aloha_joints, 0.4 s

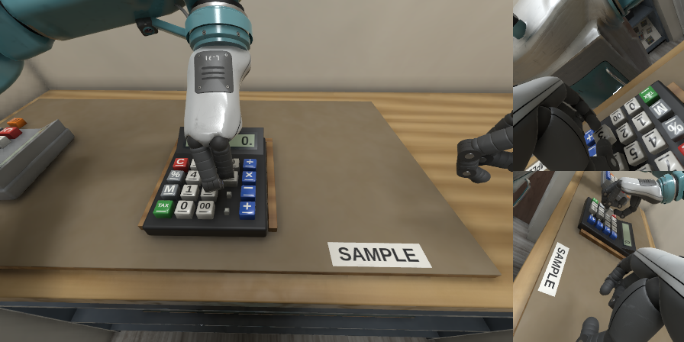R joints 119 66 -60 119 125 -85 -18, 436 -210 964, 0 0 -100, 17 99 0, 21, tips 17 22 106, 17 72 107, 6 44 74. L joints 132 28 -87 97 147 -100 -86, 422 96 939, 0 1 -100, 96 28 0, 8, tips 18 -30 107, 18 -61 108, 7 -45 63. Torso joints 85. Base. Head 11 47. Camera 258 15 1131, 67 13 -73, 19 -98 0
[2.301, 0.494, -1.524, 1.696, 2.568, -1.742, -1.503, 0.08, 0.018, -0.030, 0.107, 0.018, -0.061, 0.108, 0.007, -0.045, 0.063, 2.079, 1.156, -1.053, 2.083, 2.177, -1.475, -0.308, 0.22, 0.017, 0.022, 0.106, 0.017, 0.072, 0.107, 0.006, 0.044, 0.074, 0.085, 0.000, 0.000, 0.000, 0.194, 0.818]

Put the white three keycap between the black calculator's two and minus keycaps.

[2.276, 0.433, -1.507, 1.683, 2.554, -1.765, -1.556, 0.00, 0.017, -0.034, 0.105, 0.019, -0.054, 0.105, 0.007, -0.045, 0.063, 2.079, 1.157, -1.053, 2.084, 2.177, -1.474, -0.308, 0.22, 0.017, 0.022, 0.106, 0.017, 0.072, 0.107, 0.006, 0.044, 0.073, 0.085, 0.000, 0.000, 0.000, 0.194, 0.817]
